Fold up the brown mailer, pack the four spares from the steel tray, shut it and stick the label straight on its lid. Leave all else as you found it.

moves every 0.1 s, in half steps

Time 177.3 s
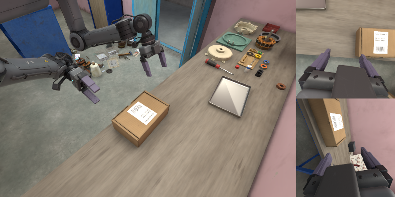C550 R454616352574534442527406479094e416549307 L518615393532589467428500431094e419600436

hold
hold
hold
hold
hold
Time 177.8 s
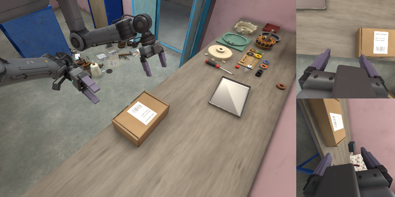C550 R454616352574534442527406479094e416549307 L517615393532589467428500431094e419600436

done
